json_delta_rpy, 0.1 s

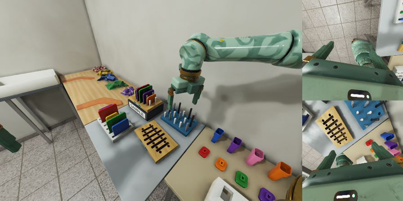R 448 -290 270, 1 -1 -100, -9 -100 1, 110. L 448 301 283, -1 0 -100, 0 -100 0, 110. Base. Head -22 35. Camera 180 -33 532, 76 -31 -58, -38 -93 0

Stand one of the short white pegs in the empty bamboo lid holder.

{"right": {"position": {"x": 23.0, "y": -3.8, "z": -1.4}, "rotation": {"roll": -0.6, "pitch": -1.2, "yaw": -5.2}}}
